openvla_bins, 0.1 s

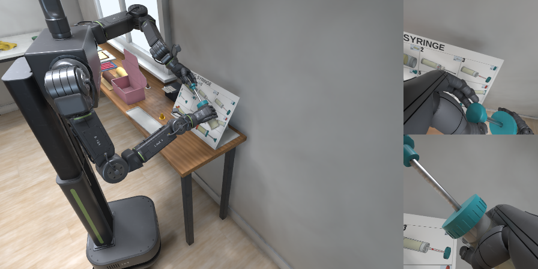R 41 -103 1087, 45 -5 89, 75 -53 -41, 0, tips 14 30 102, 18 47 103, 4 35 98, -10 41 100, -23 54 91. L -43 -228 1073, 47 87 -15, -47 10 -87, 29, tips 13 -15 105, 21 -57 106, 5 -58 105, -8 -36 47, -19 -35 42. Base. Camera 1725, 0 -77 -64

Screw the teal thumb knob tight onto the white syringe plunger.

128 128 128 128 128 128 0 128 128 128 128 128 128 128 128 128 128 128 128 128 128 128 128 128 129 109 94 133 141 128 129 128 128 124 128 128 125 128 128 128 129 128 128 129 128 128 128
